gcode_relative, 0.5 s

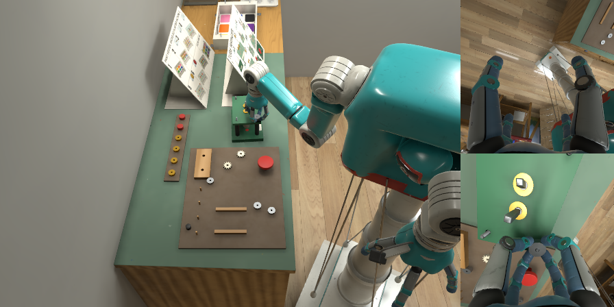R -154 -588 118, -1 0 -100, -2 100 0, 20, tips 0 -17 123, 17 0 123, 0 17 124, -16 0 123. L 418 -6 507, 0 0 -100, 0 -100 0, 126, tips 0 73 123, 73 0 123, 0 -73 123, -73 0 123. Base. Camera 782 -120 1165, -53 -35 -77, -48 87 -6

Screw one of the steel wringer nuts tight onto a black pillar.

T1 G91 G1 X-0.2 Y0.3 Z0.2 A0.5 B-0.2 C37.1 S36.2
T1 M100 (thumb) 0.0 -12.8 2.5
T1 M100 (index) 15.9 0.0 2.9
T1 M100 (middle) 0.0 17.2 3.3
T1 M100 (ring) -14.1 0.0 3.4
